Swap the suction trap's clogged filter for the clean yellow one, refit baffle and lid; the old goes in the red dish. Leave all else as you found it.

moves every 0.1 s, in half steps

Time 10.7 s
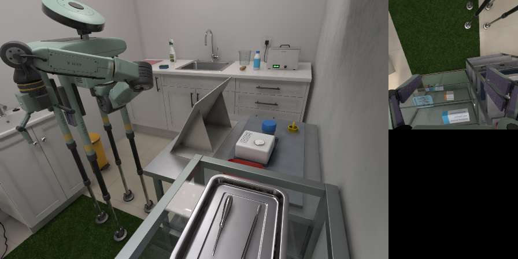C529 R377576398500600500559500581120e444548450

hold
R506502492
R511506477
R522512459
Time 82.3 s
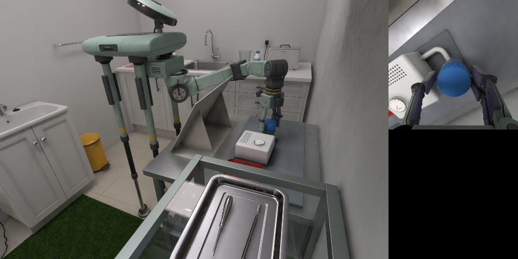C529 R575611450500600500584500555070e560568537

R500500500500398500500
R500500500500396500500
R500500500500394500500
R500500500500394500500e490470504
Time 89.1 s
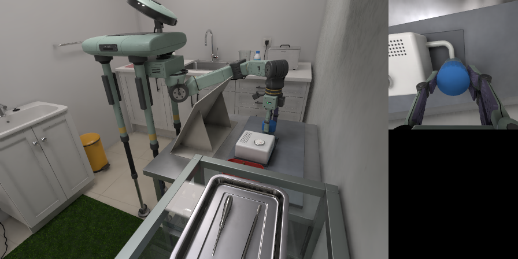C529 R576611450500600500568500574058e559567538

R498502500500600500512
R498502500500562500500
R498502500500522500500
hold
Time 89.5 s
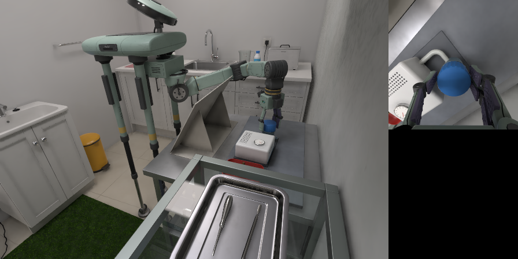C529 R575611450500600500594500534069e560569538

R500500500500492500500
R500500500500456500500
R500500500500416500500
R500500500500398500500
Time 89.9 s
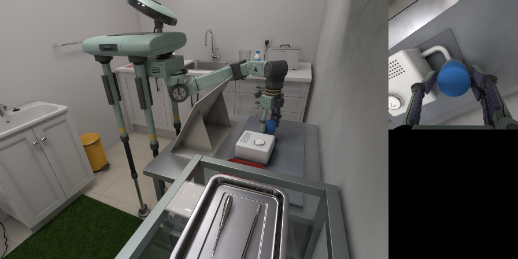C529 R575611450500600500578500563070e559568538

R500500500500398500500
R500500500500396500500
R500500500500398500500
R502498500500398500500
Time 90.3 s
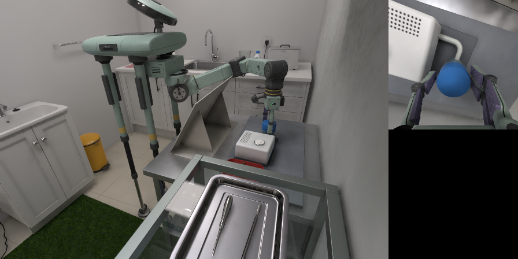C529 R575611450500600500511500599070e558563538

R500500500500396500500
R500500500500398500500e489470504
R500500502500396500500
R500498500500398500500e498498502
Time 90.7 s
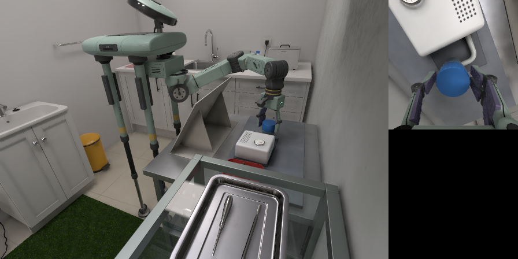C529 R575612450500600500445500583070e556557538

R500500500498406500500
R502502500500440500500
R500498500
hold
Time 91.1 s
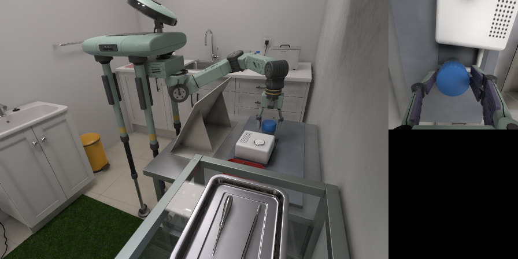C529 R576611451500600500409500541070e556557538

R500500500500500500460
R500502500500500500460
R500500500500500500460
R500500500500500500460
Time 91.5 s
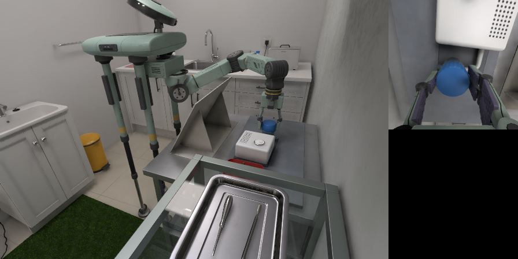C529 R576611450500600500409500541059e556557538

R498500500500502500460
R498500500500502500490
R498500500500500500490
R498500500500500500490
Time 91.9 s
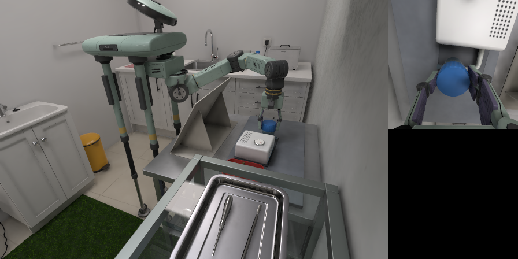C529 R576611450500600500409500541058e556557538

hold
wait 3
R498500500500530500500
R498500500500560500500
R498500500500572500500
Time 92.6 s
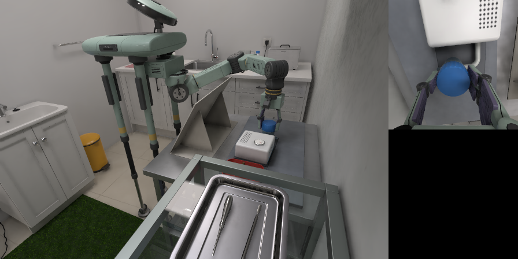C529 R576611450500600500424500565058e556559538

R498500500500570500500
R498500500500572500500
R498500500500572500500
R498502500500570500500
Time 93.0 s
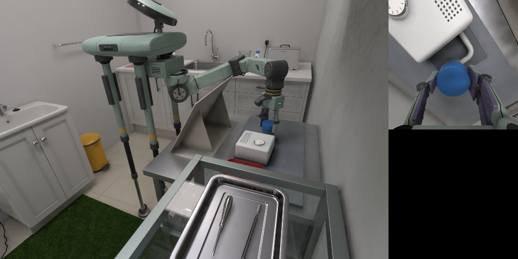C529 R576611450500600500469500595058e558562538

R498502500500568500500
R498500500500560500500
R498500500500552500500
R498500500500540502500
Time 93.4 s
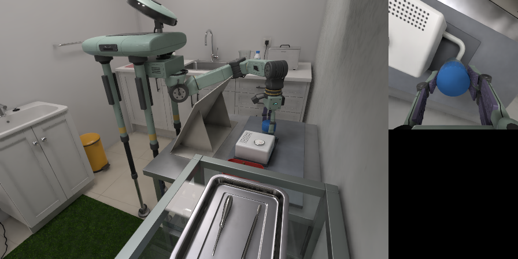C529 R576612450500600500510500599058e559565538

R498500500500532502500
R498500500500528500500
R498500500500522500500
R498500500500516500500
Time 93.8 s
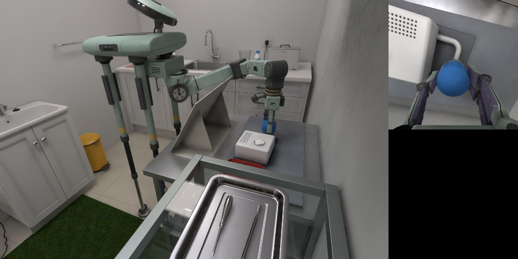C529 R576612450500600500526500596058e559567538

R500500500500512500500
R500500500500510500500
R500500500500508500500
R500500500500508500500
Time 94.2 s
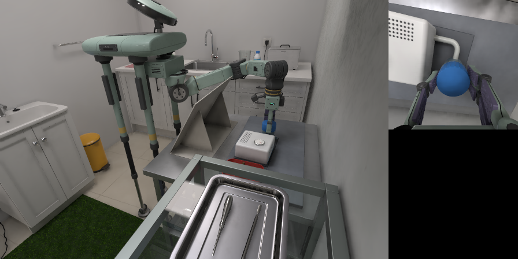C529 R576612451500600500532500595058e559567538

R500500500500510500500
R500500500500510500500
R500500498500508500500
R500500498500508500500
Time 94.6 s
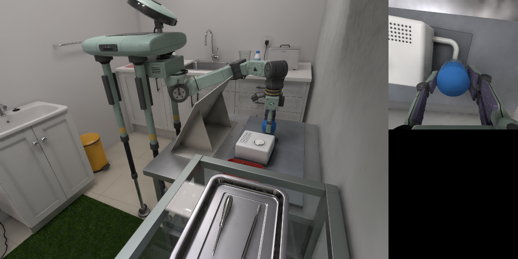C529 R576612451500600500537500593058e559567538

R500500500500510500500
R500500500500510500500
R500500500500498500500
hold
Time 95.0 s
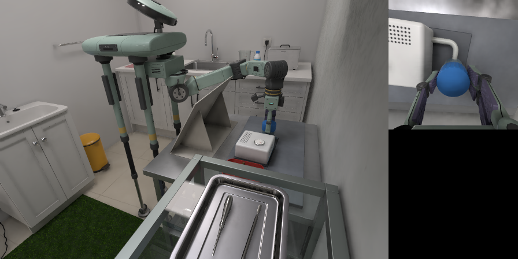C529 R575612451500600500539500592058e559567538

hold
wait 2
R502500498500498500520
hold
hold
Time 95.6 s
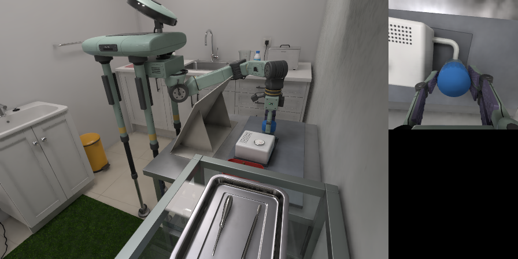C529 R575612450500600500539500592064e559567538

R500500502
hold
R500500500
R500494500
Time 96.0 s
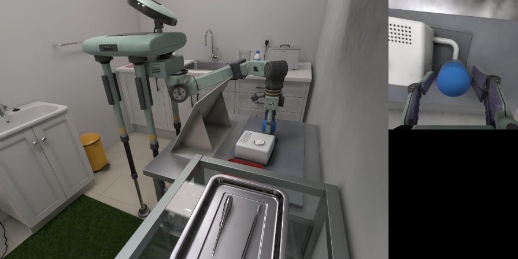C529 R575612450500600500538500592078e559567538

R500478500
R500454500
R500432502
R498420513
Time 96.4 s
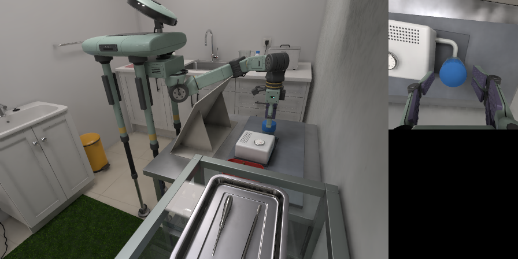C529 R576602451500600500538500592078e558563537

R498418535
R498432557
R499450573
R498472571
